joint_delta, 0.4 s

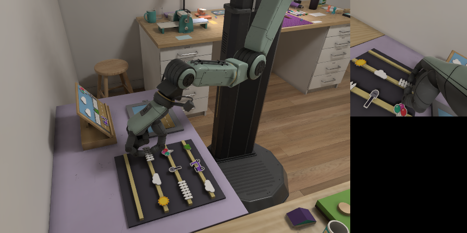R joints 64 20 88 -7 -71 26, 369 -579 22, 17 1 -98, 5 -100 0, 7, tips 22 37 129, 24 73 130, 8 54 78, -14 50 69. Torso joints 655. Base. Camera 940 -638 577, -78 20 -59, 25 97 -1

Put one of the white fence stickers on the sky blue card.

R569434613547438437493t500504498i500497499m500500500r500500500 B500500500
